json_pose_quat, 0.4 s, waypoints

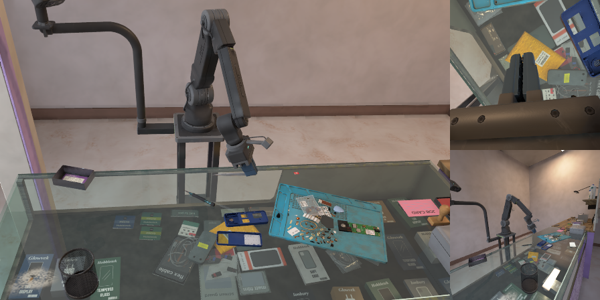R 358 136 958, 18 46 -87, 93 -36 0, 2. Camera 1301 -142 1737, -80 16 -59, 14 99 7
{"arm": {"position": [0.358, 0.136, 0.958], "rotation": [0.143, -0.797, -0.548, -0.211], "gripper": 0.002}}

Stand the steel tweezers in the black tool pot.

{"arm": {"position": [0.440, 0.018, 0.991], "rotation": [0.152, -0.843, -0.398, -0.328], "gripper": 0.000}}
